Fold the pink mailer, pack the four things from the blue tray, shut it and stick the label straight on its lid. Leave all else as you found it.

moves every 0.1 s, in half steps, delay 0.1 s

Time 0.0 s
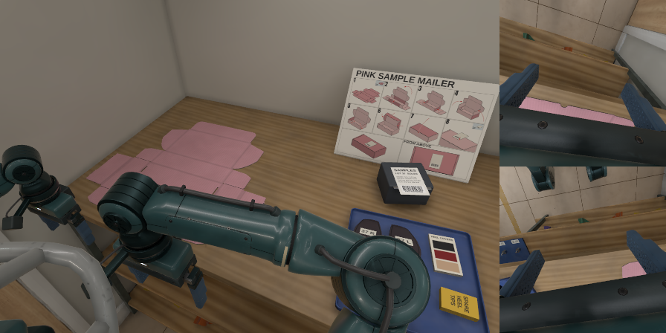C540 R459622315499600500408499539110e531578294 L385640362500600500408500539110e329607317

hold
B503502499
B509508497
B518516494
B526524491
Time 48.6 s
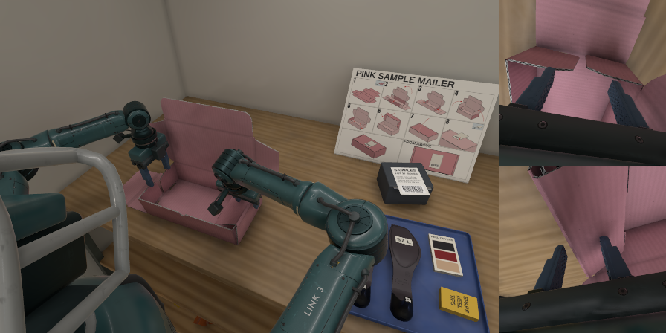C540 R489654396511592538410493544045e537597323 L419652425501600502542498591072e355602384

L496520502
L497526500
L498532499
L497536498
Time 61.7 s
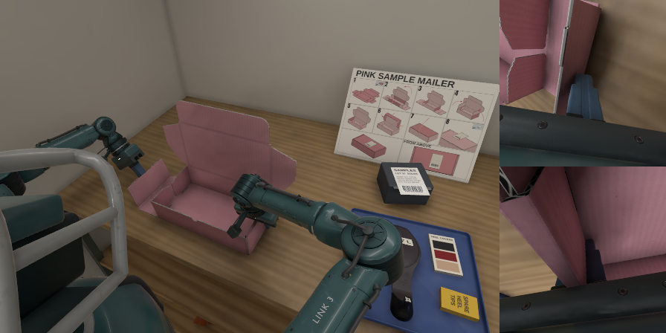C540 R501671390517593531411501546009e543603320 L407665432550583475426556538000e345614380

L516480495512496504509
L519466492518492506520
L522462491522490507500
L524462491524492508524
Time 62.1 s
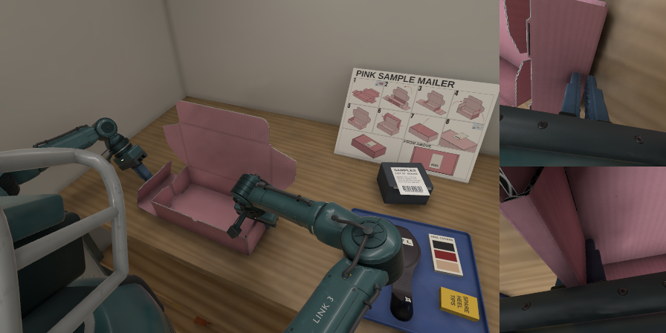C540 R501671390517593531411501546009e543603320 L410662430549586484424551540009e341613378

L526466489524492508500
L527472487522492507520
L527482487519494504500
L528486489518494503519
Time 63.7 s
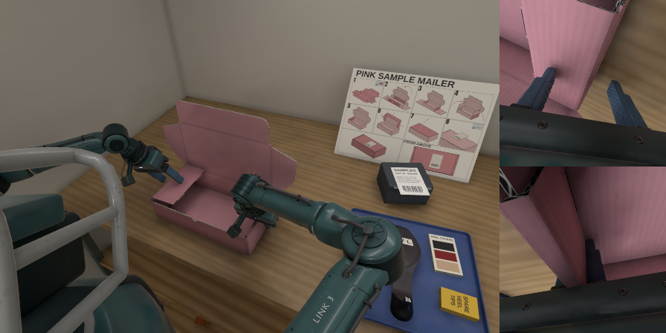C540 R501671390517593531411501546009e543603320 L431652421542588521415530544070e341607376

L508506503500500503500
L515508504502500507492
L521514506506500515500
L524522508510500523489
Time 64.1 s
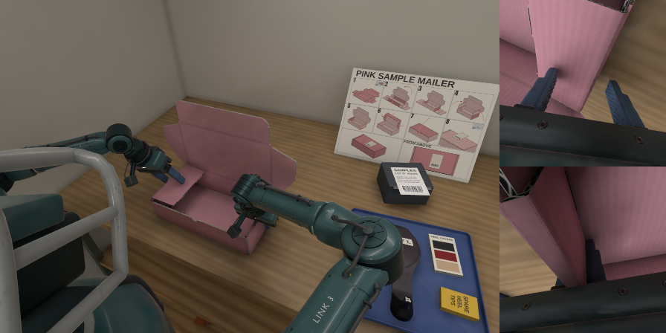C540 R501671390517593531411501546009e543603320 L433653421539589522414527544062e343607378

L520534510514500528500
L512542511516500529490e549482524
L503546510510500523500
L500548507506500515490
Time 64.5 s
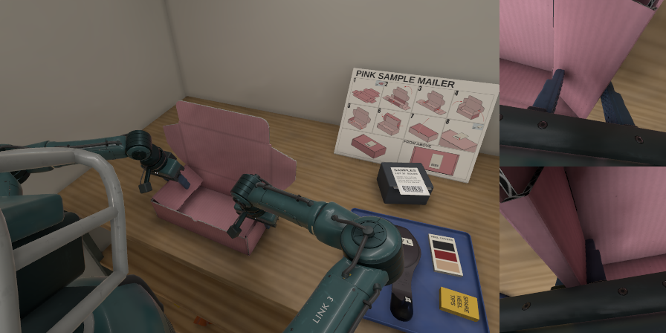C540 R501671390517593531411501546009e543603320 L436659423521592532411504546046e352603383

L495550506502500507490
L494544505499502502490
L490530507498502499480
L491520506498500499476
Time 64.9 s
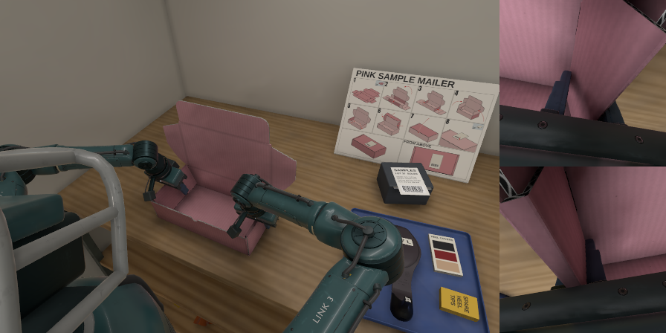C540 R501671390517593531411501546009e543603320 L434666424516592535411498546029e354604384

L491516506
L495512504497502500490
L499510502497502500493
L498510503497500500494
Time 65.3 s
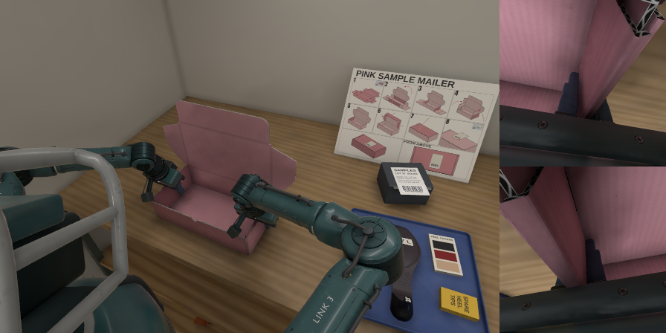C540 R501671390517593531411501546009e543603320 L432667425517592535411499546013e353606384

L500510503498500499495
L502510501498500499495
L502508501497500500495
hold
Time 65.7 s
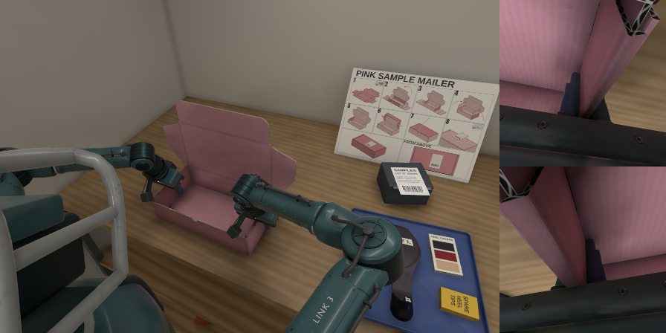C540 R501671390517593531411501546009e543603320 L432668425517592535411499545009e352606383

hold
L502508501
hold
hold
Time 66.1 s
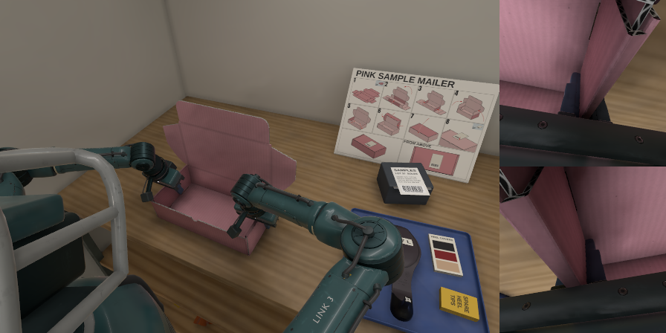C540 R501671390517593531411501546009e543603320 L432668425517592535411499545009e352606384

L500514503497502500507
L499518502
L499522502
L499524502
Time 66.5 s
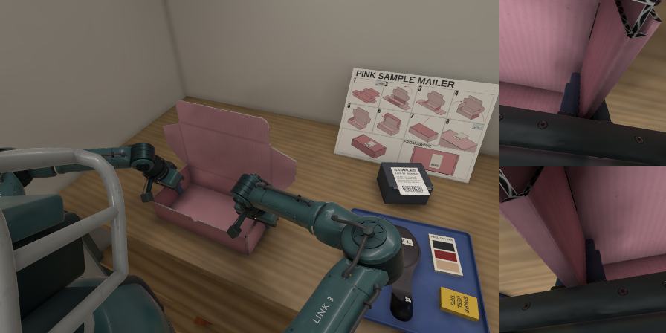C540 R501671390517593531411501546009e543603320 L432668425517592535411499546009e352606384

L499526502
L499532502
L499538502
L500544500498500499510
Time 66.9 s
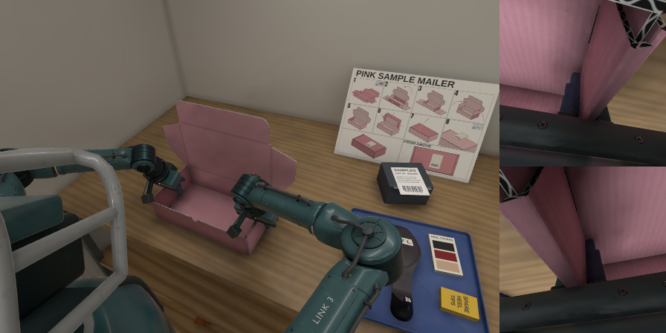C540 R501671390517593531411501546009e543603320 L432670425516592535411499546009e353607384

L503544500498500499508
L507542498497502500512
L508540499
L508538499503500500500
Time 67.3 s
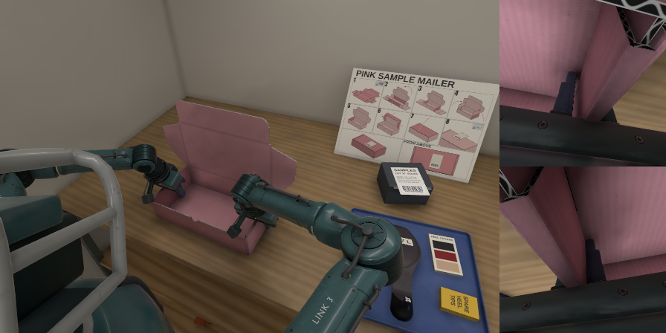C540 R501671390517593531411501546009e543603320 L432671425517593532411500546024e353607384

hold
hold
L507538500
hold
hold
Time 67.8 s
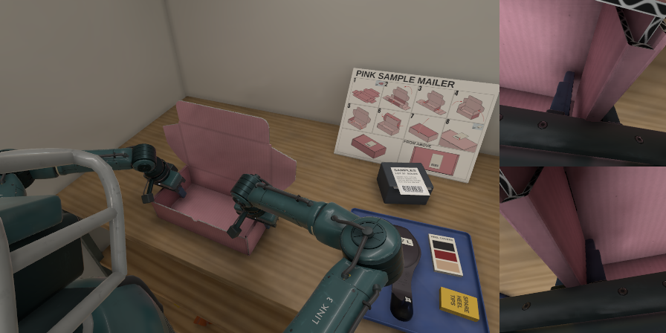C540 R501671390517593531411501546009e543603320 L432671425518593531412501547024e353607384

R503528500501502496506 L506530502
R503524500501502496510 L502520504
R503520500501502496507 L499502504e497492498
R503512500502502494507 L497482508e500486497
R503498500 L496462505503498502500e498482496
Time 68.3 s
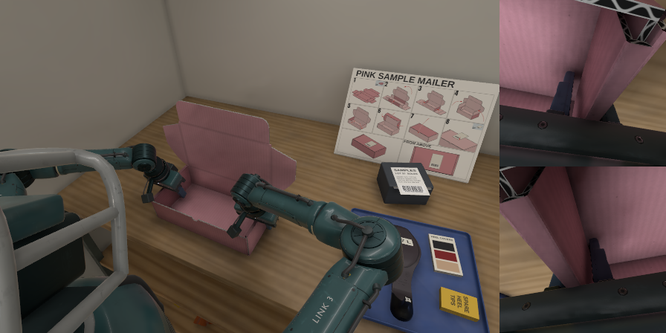C540 R501671389517594531411501546019e543603320 L432670424518593531412501547024e353607384

R503478500501500498500 L496446502500498503500e496478495
R500448497499500502500 L497444498496498502500
R496424495495500504504e497460490 L496446495493500502500
R492416494489494504500e493458492 L496448495492500504500
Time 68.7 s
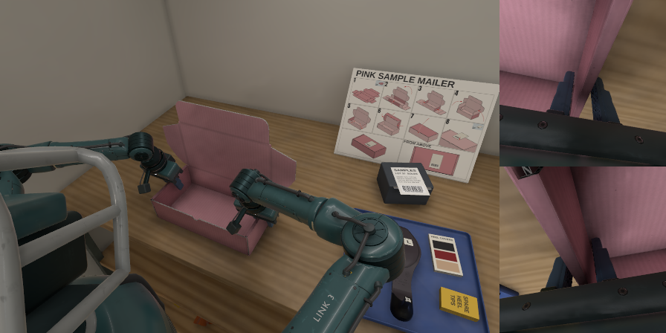C540 R501666389518594529411502546024e543600319 L431660425515594531411500546024e352603383

R485422496486484505509e490466497 L495448496492500504500
R474444501488468503500 L490456503488500499500
R465468507492454501512 L486464509486500492493
R459484512493444500500 L477476520483500482500
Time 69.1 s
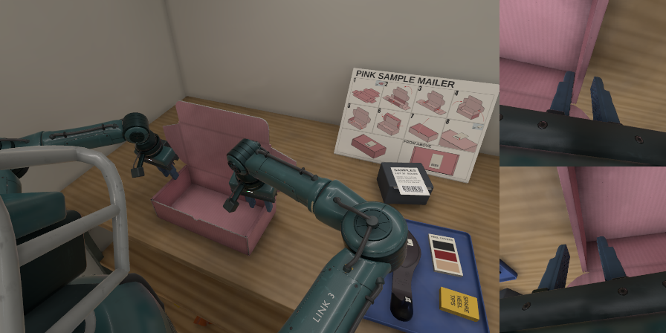C540 R498649388511597523406503534037e541593318 L430649424514596524411502546024e353599382

R456494512493438500514 L473484527482502474486
R453498513494436501500 L467488531481500471500
R454500515496434499514e478508519 L467486531480500470476
R452504517497434500500 L469486532480500470500
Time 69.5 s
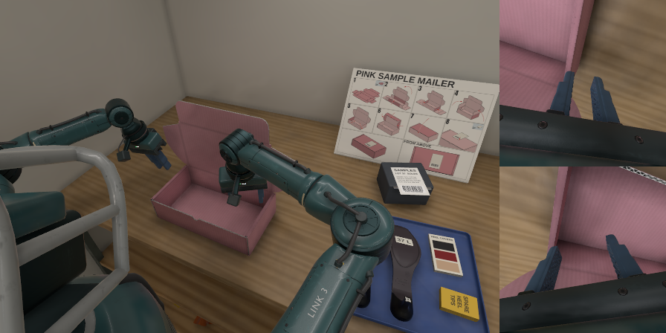C540 R489647391502598521401504490060e537595322 L424644429530595511414523545023e347602380

R450510520499436502515 L469488535483500470500
R445518524502436504500 L477490538484500471500
R443524527504434505515 L487492540485500474500
R445530527504436505500 L500496547488500476500
